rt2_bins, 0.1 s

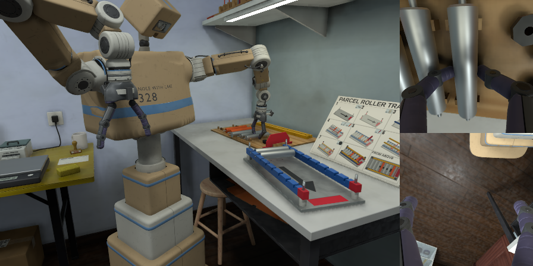R 270 -275 245, 0 0 -100, 0 100 0, 126, tips 0 -74 146, 0 74 147. L 142 655 29, -15 6 -99, 92 -37 -16, 25, tips 0 20 145, 0 -21 146. Base. Camera 891 -671 428, -65 72 -24, 75 66 -3

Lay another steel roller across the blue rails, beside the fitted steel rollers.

0 128 128 128 128 128 128 0 128 128 128 128 128 128 128 128 133 128 128 128 234 128 128 128 128 128 128 128 128 128
